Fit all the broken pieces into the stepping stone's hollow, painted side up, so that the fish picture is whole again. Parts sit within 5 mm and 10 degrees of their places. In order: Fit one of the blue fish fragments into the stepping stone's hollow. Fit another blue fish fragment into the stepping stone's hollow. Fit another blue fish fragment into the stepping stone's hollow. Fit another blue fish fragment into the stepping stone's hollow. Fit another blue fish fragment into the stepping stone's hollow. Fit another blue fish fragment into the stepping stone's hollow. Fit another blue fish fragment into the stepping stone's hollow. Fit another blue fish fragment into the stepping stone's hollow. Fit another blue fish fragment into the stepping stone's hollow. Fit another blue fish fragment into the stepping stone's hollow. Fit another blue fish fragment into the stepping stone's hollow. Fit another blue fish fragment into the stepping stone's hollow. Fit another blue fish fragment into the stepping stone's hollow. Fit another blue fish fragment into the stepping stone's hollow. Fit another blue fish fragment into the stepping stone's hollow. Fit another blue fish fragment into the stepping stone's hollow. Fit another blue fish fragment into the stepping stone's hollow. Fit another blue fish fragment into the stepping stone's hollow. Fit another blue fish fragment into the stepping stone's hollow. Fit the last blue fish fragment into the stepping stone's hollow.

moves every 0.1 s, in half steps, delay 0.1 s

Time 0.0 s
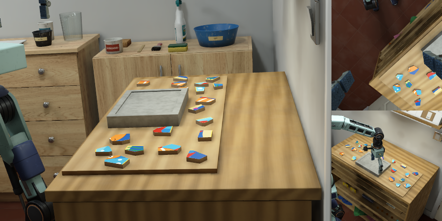C517 R405539598499600500561501579138e348442658

hold
B505502500
B517505500
B532510500
B543514501
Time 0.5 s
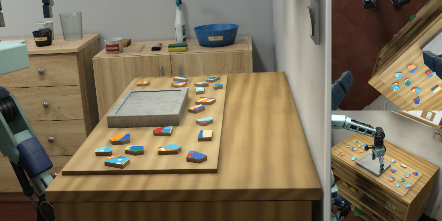C517 R409539596500600499561500579138e351442657

B547515501
B542513501
B530509500
B515505500
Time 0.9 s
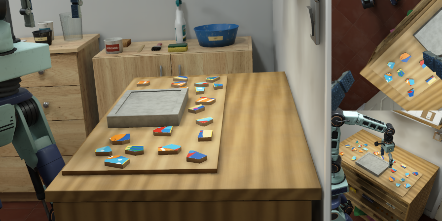C517 R429539589499600500561501579138e370442650

hold
hold
hold
hold
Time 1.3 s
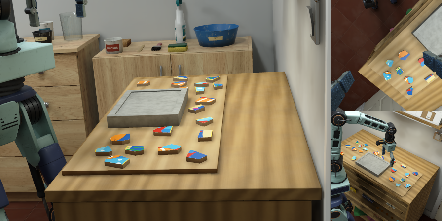C517 R430539589499600500561501579138e374442649

hold
hold
R505506497500496500500
R511518493500488500500
R526540486500470500500
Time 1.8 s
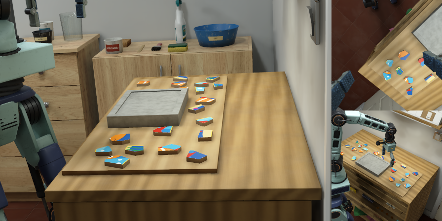C517 R430540588500600500560501580138e374442648

R540560477500454500500
R551574469500446500500
R553580467500442500500
R551578469498442498500
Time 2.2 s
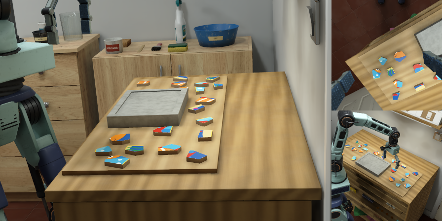C517 R439552584499600500533500595138e382445638

R546568474498448498500
R531544482498466498500
R518524490500482498500
hold
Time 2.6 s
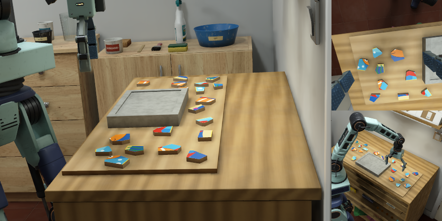C517 R448566578499600500496500600138e391451625

R500502500498498500500
R500500500498500500500
hold
hold
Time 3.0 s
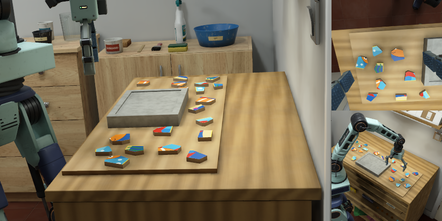C517 R449567578499600500493500600138e392452624

hold
R503492508
R507482521
R515480551
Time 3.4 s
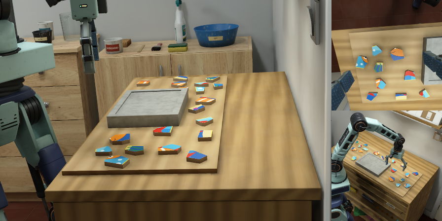C517 R449566579500600500493500600138e391451625

R524484576
R531490597
R532498603
R533502608
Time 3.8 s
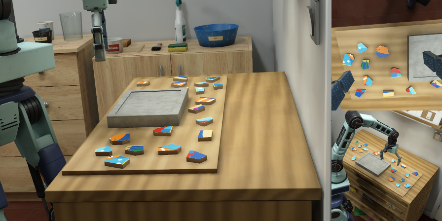C517 R455563596500600499493501600138e390448633

R533500606
R533500608
R533500608
R533500608
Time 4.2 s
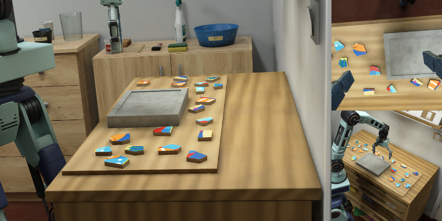C517 R462563619499600499493501600138e392446640

R533500608
R531502597
R526502585
R518500559
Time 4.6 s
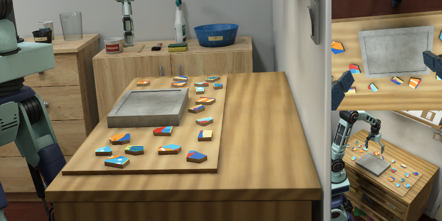C517 R469563642499600499493501600138e395447645

R510500530502500500500
R505500511
R502500502
hold
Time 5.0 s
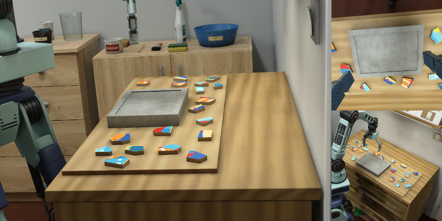C517 R471563648499600499493501600138e398447647

hold
R501500508
R501500522
R499500552
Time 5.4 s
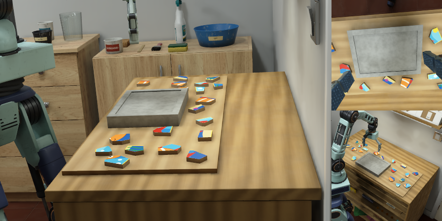C517 R471563649499600500493500600138e397447647

R499500581
R500500601
R501500609
R500500611
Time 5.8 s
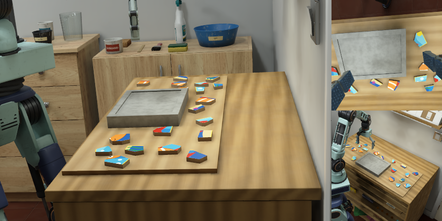C517 R471563667499600499493501600138e399447651

R500500615
R500502613502500500500
R500502613
R500500611
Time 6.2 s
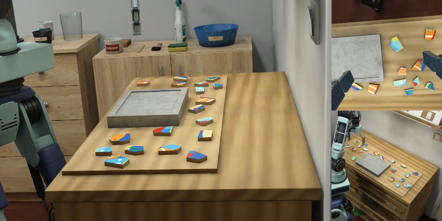C517 R471563692499600499493501600138e404449658

R500500611
R499502605
R499502591
R499500561
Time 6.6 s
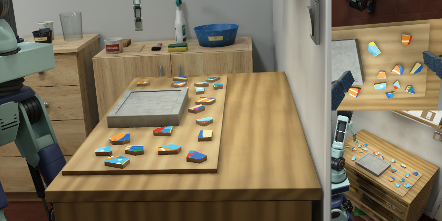C517 R472564716499600499493501600138e411453666

R499498532
R500500512
hold
hold
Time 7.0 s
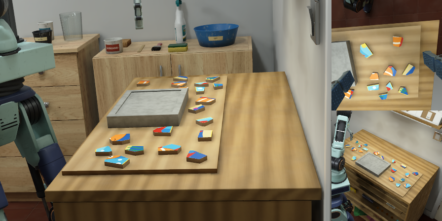C517 R471564722500600499494501600138e413455670

hold
R506506503500504500460
R517516508500508500460e524516503
R536540519500520500460
